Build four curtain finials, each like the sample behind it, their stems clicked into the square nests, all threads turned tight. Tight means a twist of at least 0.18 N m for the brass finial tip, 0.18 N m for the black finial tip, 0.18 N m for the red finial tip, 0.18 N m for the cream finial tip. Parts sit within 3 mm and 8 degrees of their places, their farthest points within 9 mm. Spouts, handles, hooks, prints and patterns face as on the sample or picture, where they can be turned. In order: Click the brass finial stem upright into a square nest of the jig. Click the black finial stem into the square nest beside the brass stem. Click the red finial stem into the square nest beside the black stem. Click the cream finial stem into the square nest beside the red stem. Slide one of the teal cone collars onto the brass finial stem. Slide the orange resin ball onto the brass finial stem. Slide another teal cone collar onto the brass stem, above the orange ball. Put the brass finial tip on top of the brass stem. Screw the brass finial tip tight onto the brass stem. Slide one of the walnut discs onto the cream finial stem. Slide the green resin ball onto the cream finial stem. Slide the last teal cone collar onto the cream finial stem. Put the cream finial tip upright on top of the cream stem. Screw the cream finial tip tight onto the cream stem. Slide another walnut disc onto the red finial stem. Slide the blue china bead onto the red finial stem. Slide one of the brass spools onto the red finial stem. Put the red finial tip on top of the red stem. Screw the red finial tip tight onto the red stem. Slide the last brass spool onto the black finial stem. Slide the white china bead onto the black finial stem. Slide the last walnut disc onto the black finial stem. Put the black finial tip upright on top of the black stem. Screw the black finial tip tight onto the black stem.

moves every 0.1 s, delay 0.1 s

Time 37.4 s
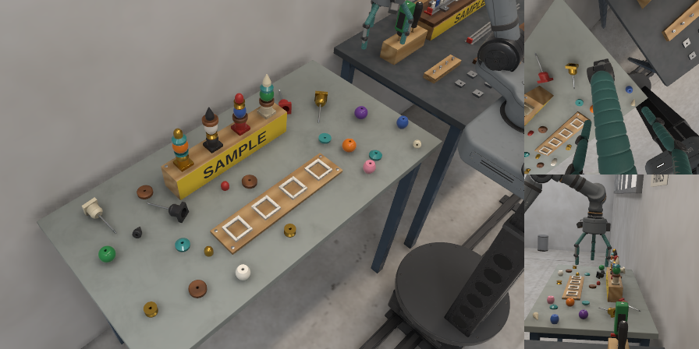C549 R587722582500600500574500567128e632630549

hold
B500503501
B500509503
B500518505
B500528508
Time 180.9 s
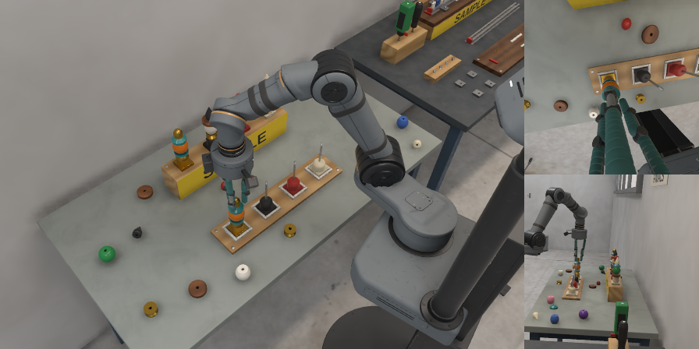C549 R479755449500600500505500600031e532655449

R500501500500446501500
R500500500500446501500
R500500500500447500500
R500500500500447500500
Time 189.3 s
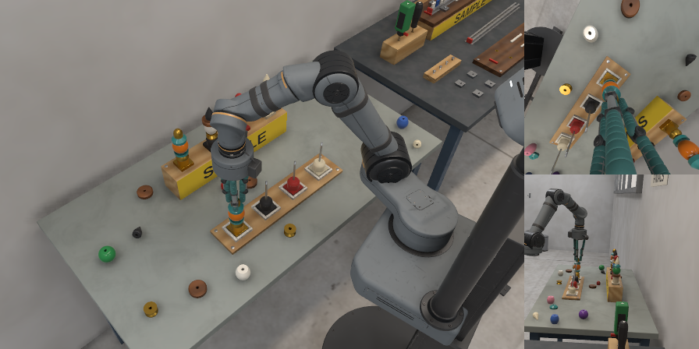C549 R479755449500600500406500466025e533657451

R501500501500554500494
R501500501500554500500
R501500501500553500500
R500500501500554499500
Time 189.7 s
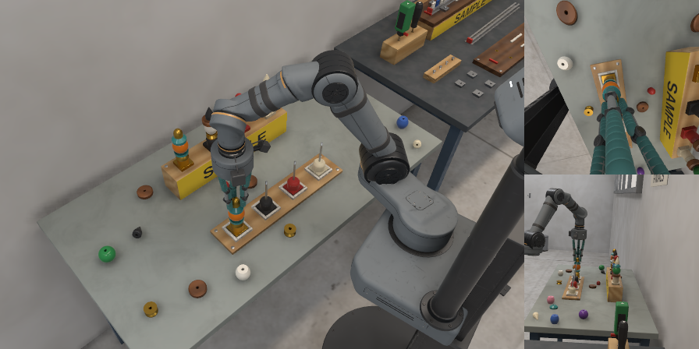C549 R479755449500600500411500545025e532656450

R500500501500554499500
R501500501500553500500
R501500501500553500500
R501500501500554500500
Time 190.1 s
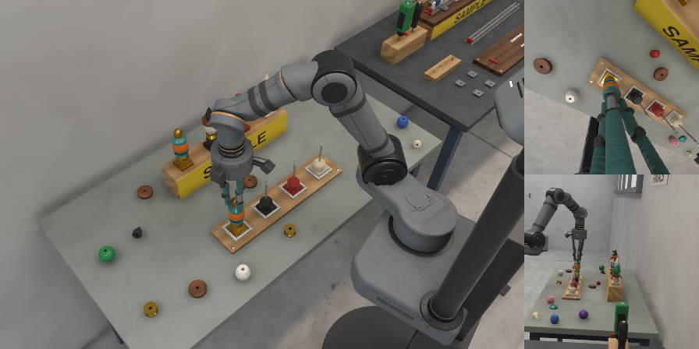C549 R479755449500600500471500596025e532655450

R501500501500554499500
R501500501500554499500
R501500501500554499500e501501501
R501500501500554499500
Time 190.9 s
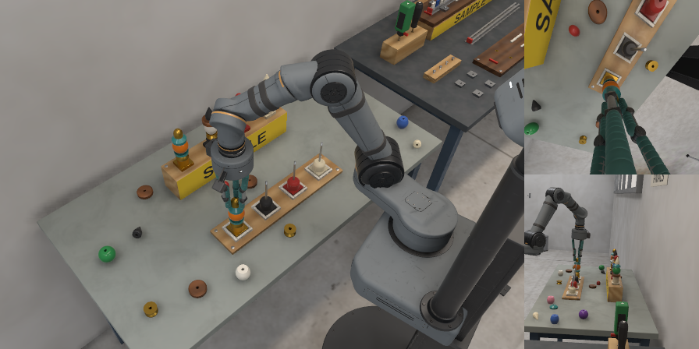C549 R479755449500600499597501525025e532655449

R501500501500525499500
R501500501500519499500
R501500501500518499500
R501500501500518500500
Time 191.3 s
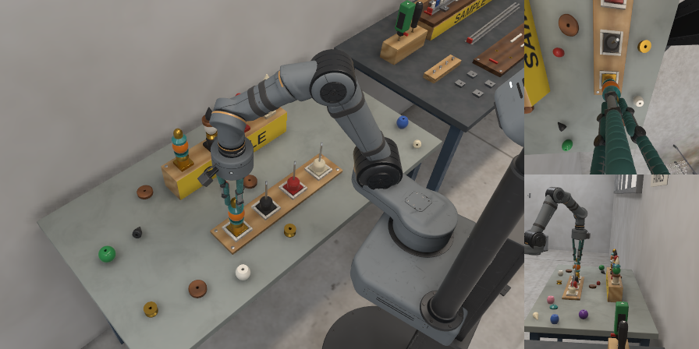C549 R479755449500600499600500491025e531654449

R501500501500520500500
R501500501500532499500
R501500501500546499500
R501500501500553499500
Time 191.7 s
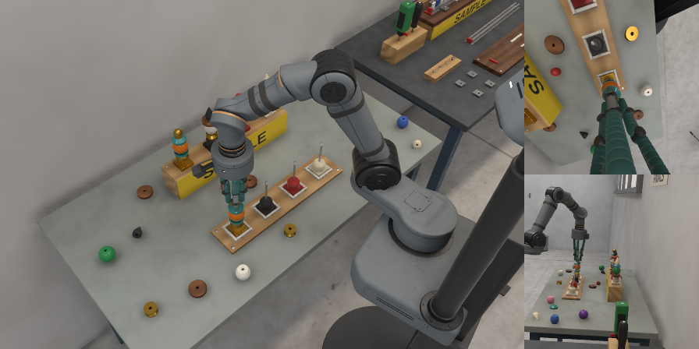C549 R479755449499600499583500445025e531654448

R501500501500553499500e499500500
R501500501500553499500
R501500501500550499500
R501500501500532499500
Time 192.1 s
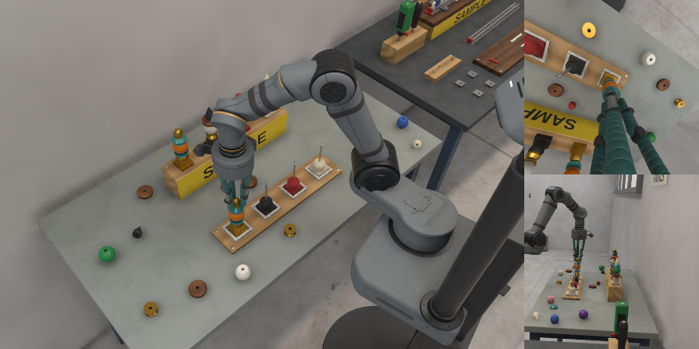C549 R479755449499600499521500402025e531653447

R500500500500486500500
hold
hold
hold
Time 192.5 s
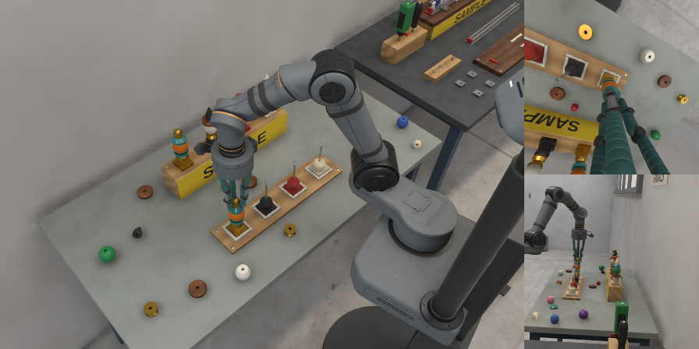C549 R479755449499600499532500405025e531653447

hold
R500500500500487501510
R500500500500474501506
R500500500500464500500
R500500500500459500500
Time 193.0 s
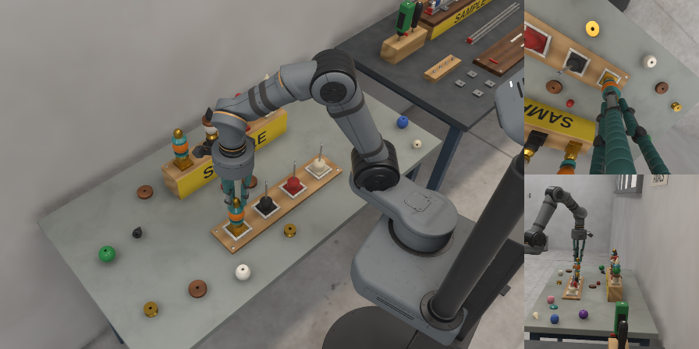C549 R479755449499600499555500416034e531654448

R500500500500456501500
R500500500500456501500
R500500500500455501500
R500500500500456500500
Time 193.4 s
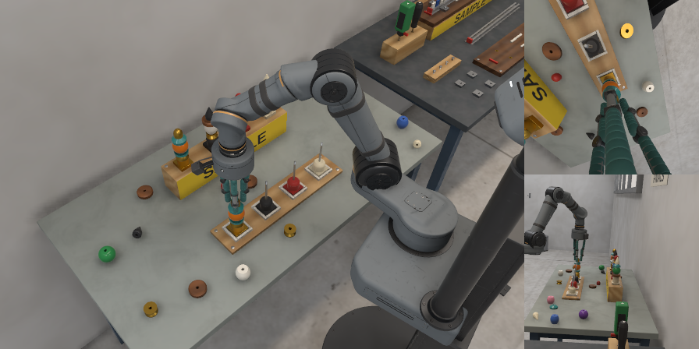C549 R479755449499600499595501468031e532654449

R500500500501456500500
R500500500500456501500
R500500500500456501500
R500500500500459500500
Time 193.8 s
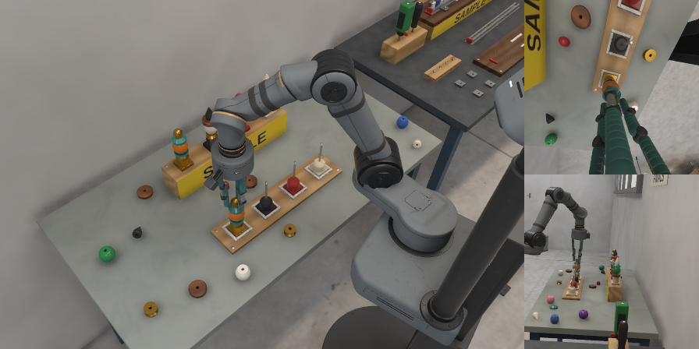C549 R479755449499600499594501534031e532654449

R500500499500474500500
hold
hold
hold
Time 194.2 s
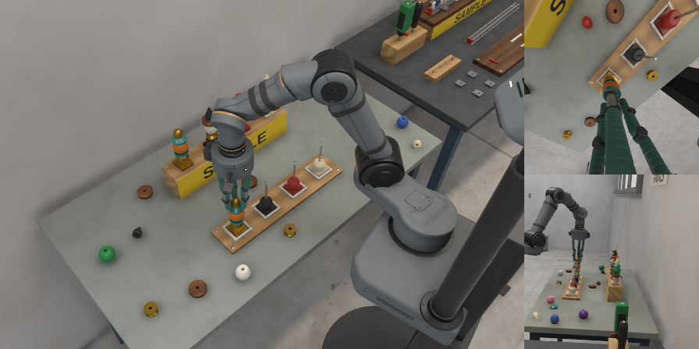C549 R479755449499600499579501562031e532655449

R500500501500502500482
R500500500500505500500
R500500500500515500500
R500500500500526500500
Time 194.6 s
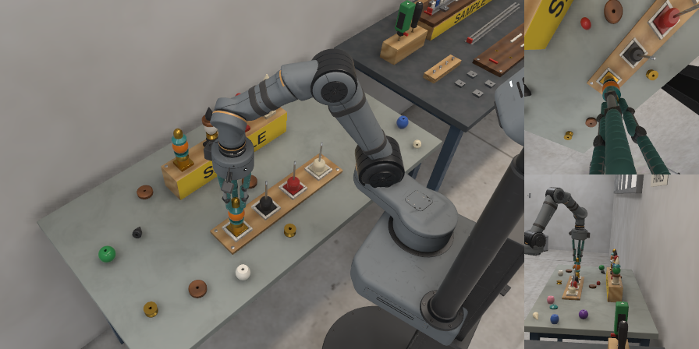C549 R479755449499600499582501557026e532654449

R500500500500531499500
R500500500500531499500
R500500500500531500500
R500500500500530500500
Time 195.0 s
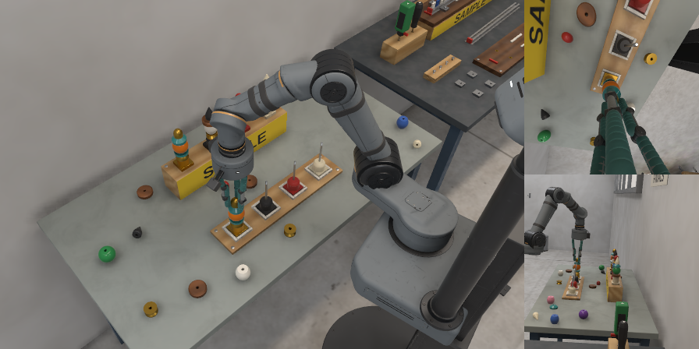C549 R479755449499600499599501516025e532654448

R500500500499524500500
R500500500499516500500
R500500500500512500500e501502502
R500500500500512500500
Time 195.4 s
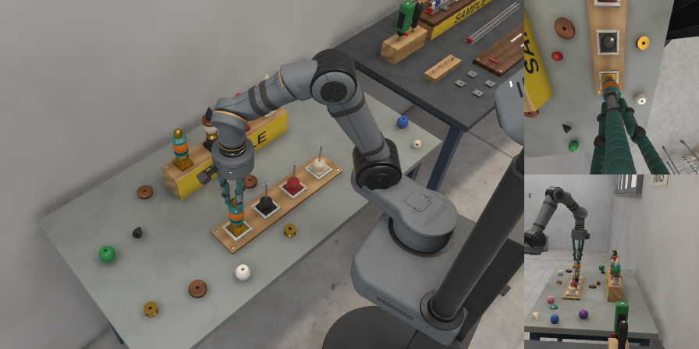C549 R479756449499600499599501486024e532654449

R500500500500512500500
R500500500500512500500
R500500500500511500500
R500500500499511500500
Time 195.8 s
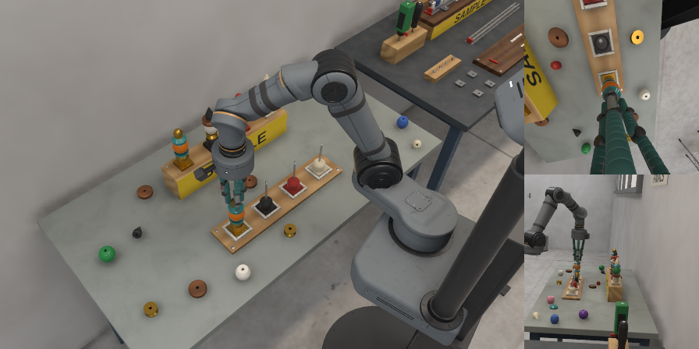C549 R479756449499600499595501470024e532654448

R500500500499511500500
R500500500500511499500
R500500500500511499500
R500500500500511500500
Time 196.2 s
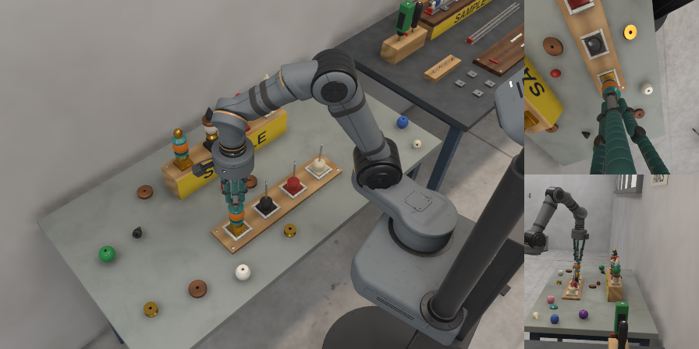C549 R479756449499600499590500456025e531654448

hold
hold
hold
R500500500500501500540
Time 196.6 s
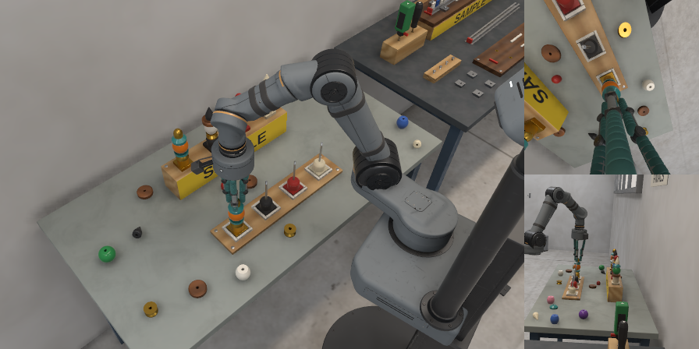C549 R479756449499600499586500450024e532654448

R500500500500501500540
R500500500500501500540
R500500500500500500540
R500500500500500500535
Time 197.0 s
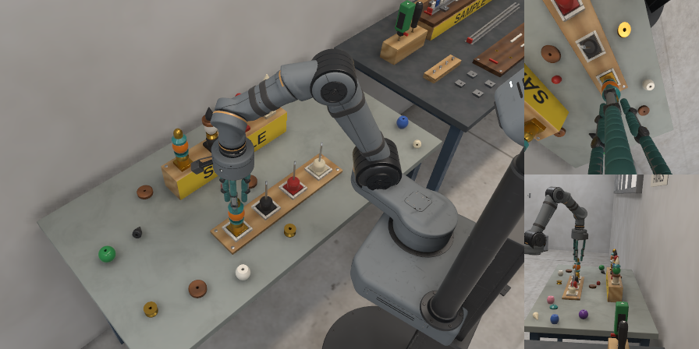C549 R479756449499600499586500449044e532654448

hold
hold
hold
hold
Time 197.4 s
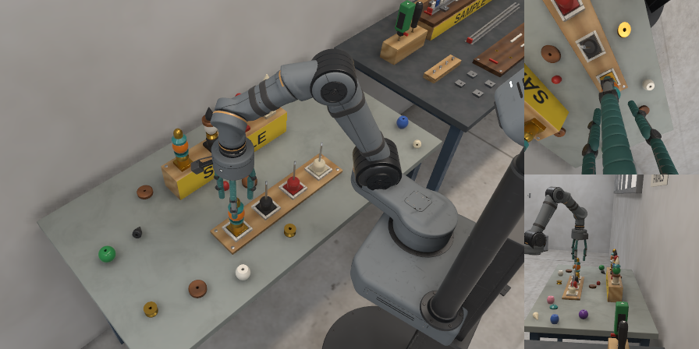C549 R479756449499600499586500449071e532654448

hold
R500491501
R500476502500499500500
R501469512500497500500
R503475531501496500500
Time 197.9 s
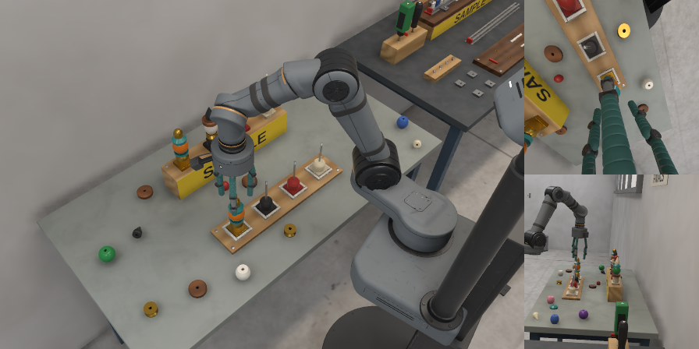C549 R479751450499600499586500449071e534653448

R504486547500496499500
R505497555500497499500
R504507555500497500500
R504516552501497500500
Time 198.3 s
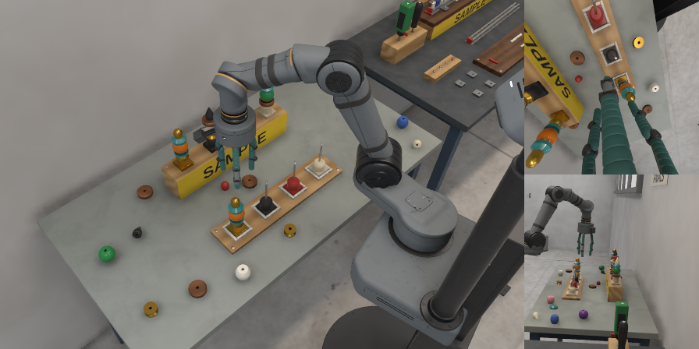C549 R481744470499600499589500455071e536654459

R504524547501496500500
R504532543501496500500
R503539536501497501500
R502546526501497501500
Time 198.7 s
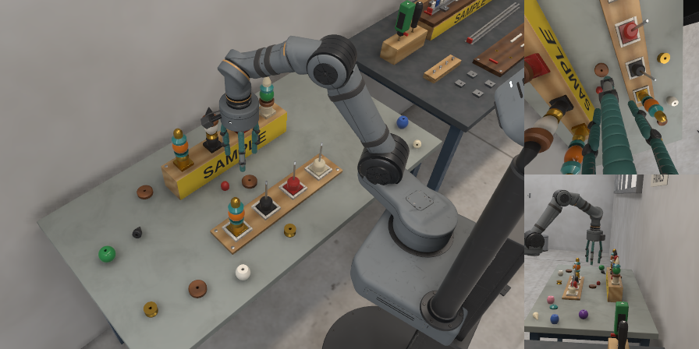C549 R483756490500600499592500460071e531660470

R501547514501497500500
R500544505501497500500
R499531500
R500514499
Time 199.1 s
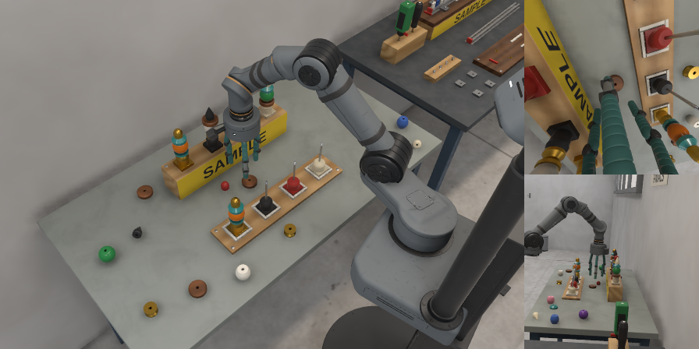C549 R483775496501600499593499464071e525668475

hold
hold
hold
hold
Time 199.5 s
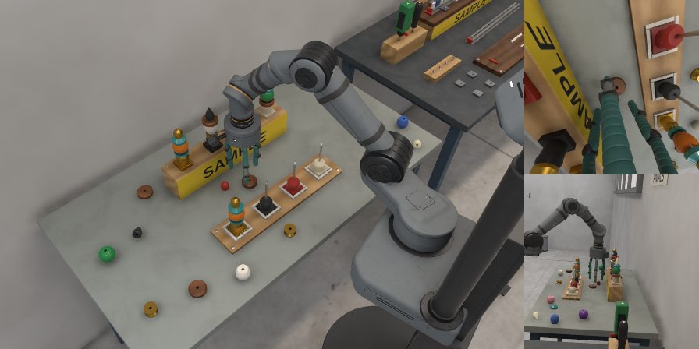C549 R483777496500600500593500464071e525668475

R500510499
R499521499
R499525500
R499523500
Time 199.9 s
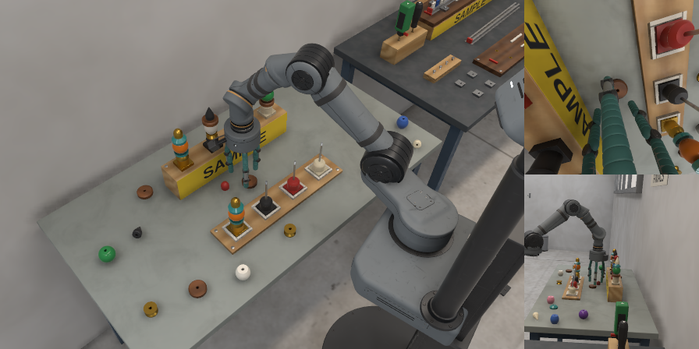C549 R483784496500600500593500464071e522671476

R500513500
R500504500
hold
hold
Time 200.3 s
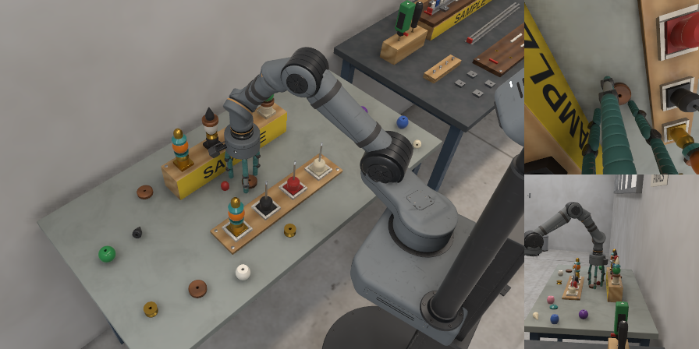C549 R483788496500600500593500464071e521673477

R500500500500500500480
R500501500
hold
hold
hold
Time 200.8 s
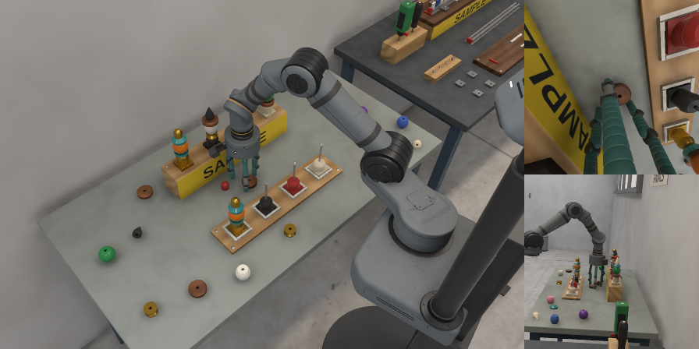C549 R483788496500600500593500464057e520673477

hold
R500499500
R500496500500499500500
R501483500500495500505e511492498
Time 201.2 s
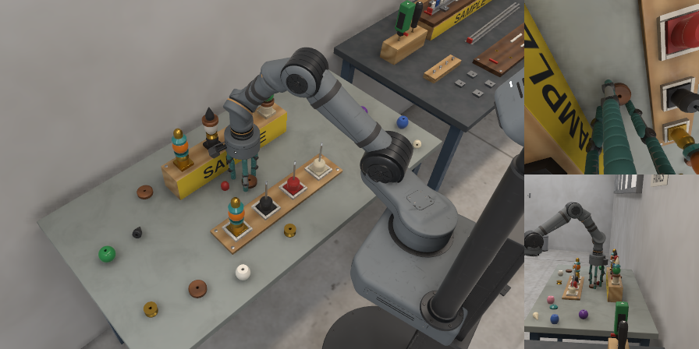C549 R483788496500600500593500464056e521673477

R504468500500490500500
R514458501500486500500
R524456502499484500500
R534462504499484499500
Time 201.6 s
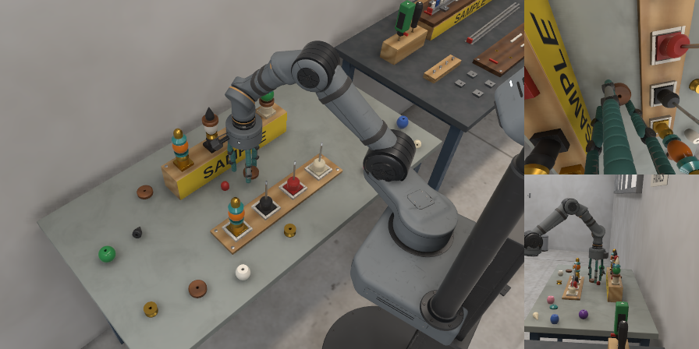C549 R487773496499600501598501480056e532663475

R543469506499484499500
R548474506499484499500
R549477506500485499500
R549479506500485499500
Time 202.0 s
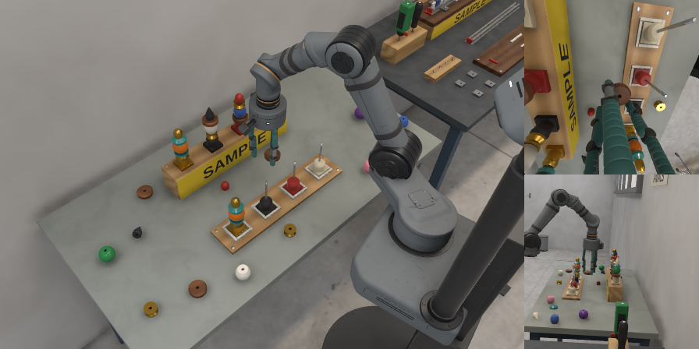C549 R505760499499600500600501505056e551654473

R550479506499485499500
R550478506499485499500
R549480506499485498500
R539493505500486498500
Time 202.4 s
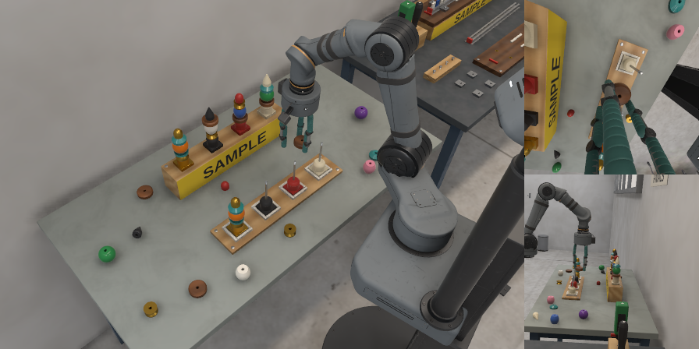C549 R527750501498600500596502527056e571648469

R526506503500488499500
R512508502500493499500
R504503501
hold
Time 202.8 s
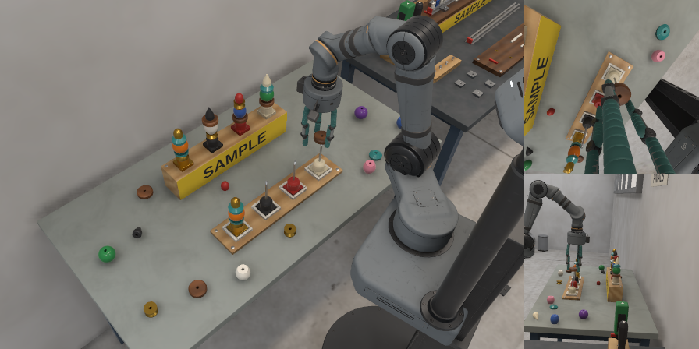C549 R536751503500600500591500541056e575648469

R500500500500500500500
hold
hold
hold
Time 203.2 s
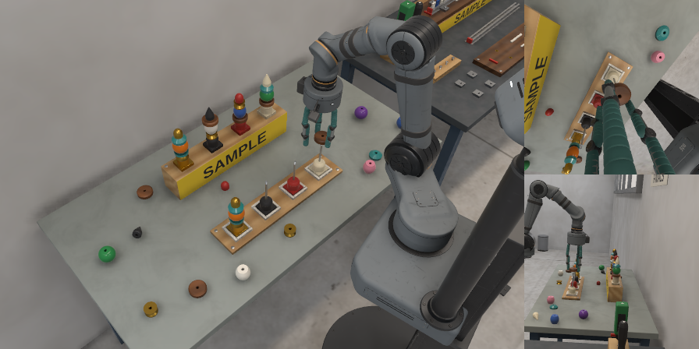C549 R536751503500600500591500541056e575648469

hold
R500501500
R500503500
R500505500
R501506500
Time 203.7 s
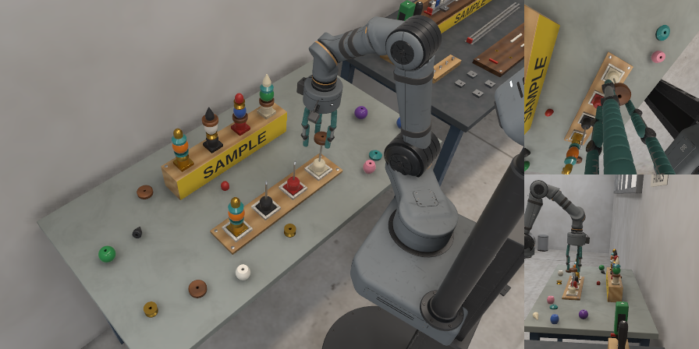C549 R536752503500600500591500541056e574648470

R501506500
R500506500
R500506500
R500505500
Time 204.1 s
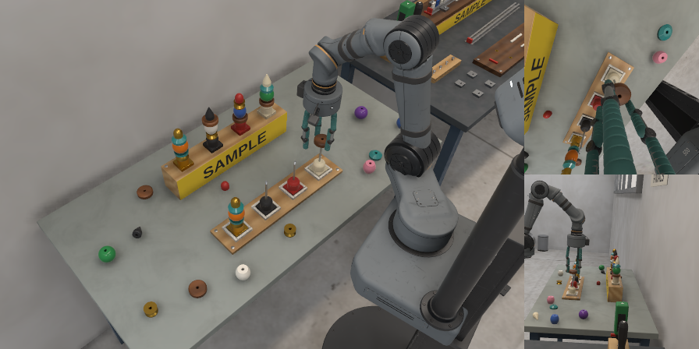C549 R536754503500600500591500541056e574648470

R500504500
R500503500
hold
hold
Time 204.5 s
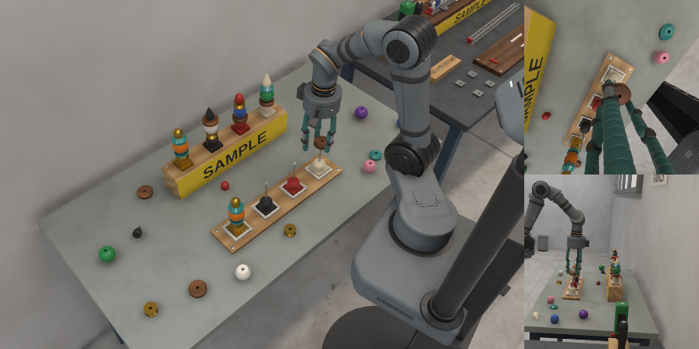C549 R536756503500600500591500541056e573649471

hold
R500507500
R500515500
R500519500
R500518500
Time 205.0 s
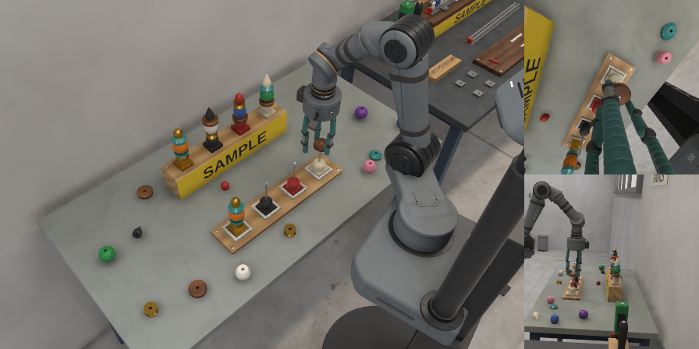C549 R536760503500600500591500541056e570650473

R500517500
R500517500
R500518500
R500517501
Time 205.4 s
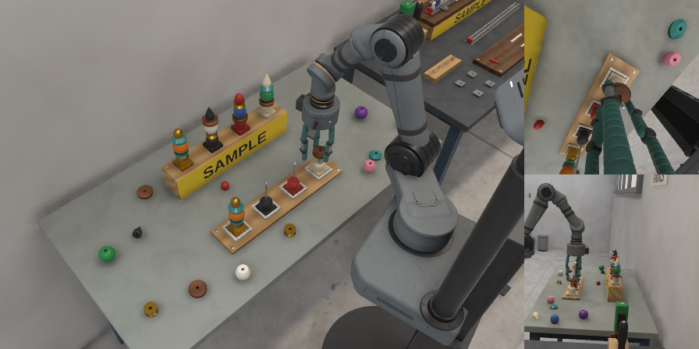C549 R536768503500600500591500541056e566652477

R500514500
R500511500
R500506500
hold
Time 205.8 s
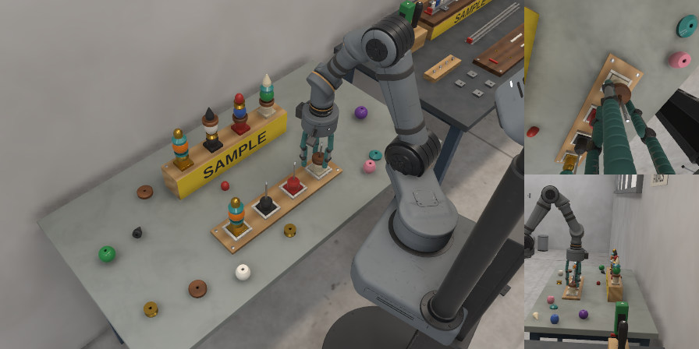C549 R536774503500600500591500541056e563654479

hold
R500501500500500500512
hold
hold
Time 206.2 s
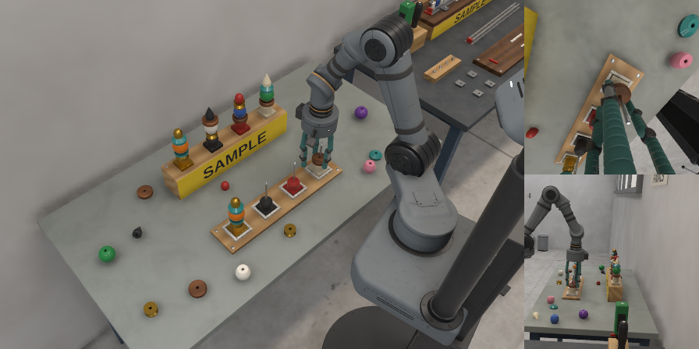C549 R536774503500600500591500541056e563654479

hold
hold
hold
R500491500
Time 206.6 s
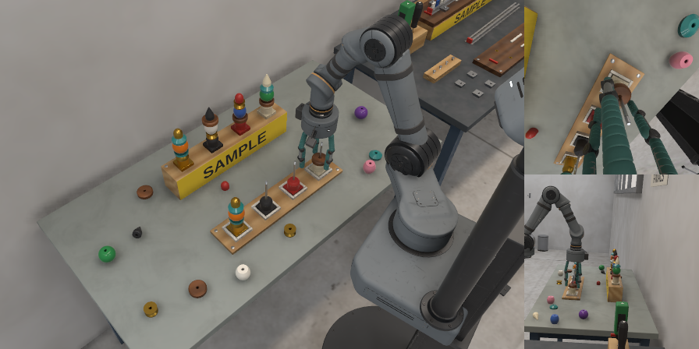C549 R536774503500600500591500541068e563654479

R500474500
R500459500
R500450500
R499449500
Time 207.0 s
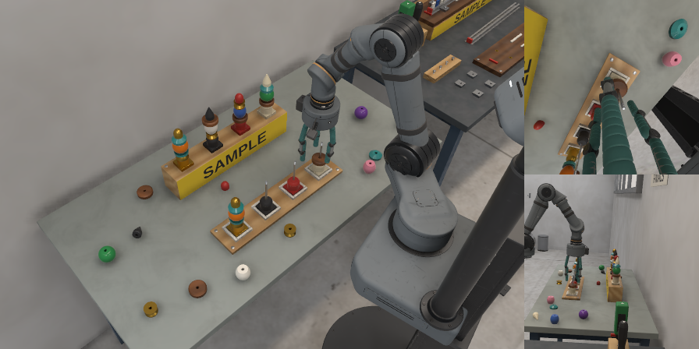C549 R536761503499600500591501541068e572649472

R499454499e519495486
R500468499
R501486500
hold
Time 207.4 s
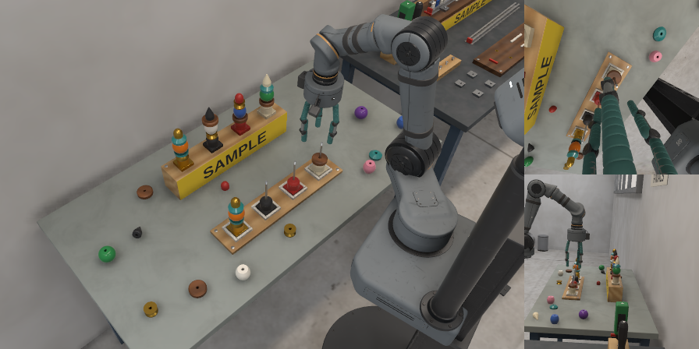C549 R537744503499600500591501541068e578647467

R499501500
hold
B500500504
B500500516
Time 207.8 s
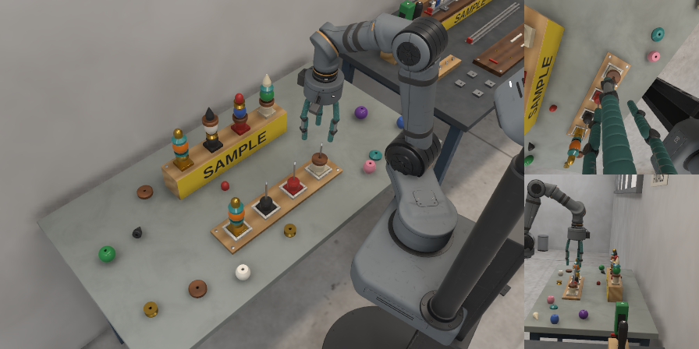C549 R536744503500600500591500541068e577647467

B500501532
B500501547
B500501558
B500501566
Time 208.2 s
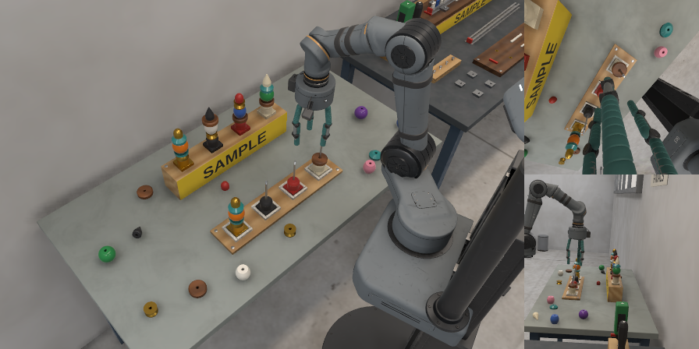C549 R526744494500600500586500550068e570647463

B501501568
B501501566
B500501557
B500501547
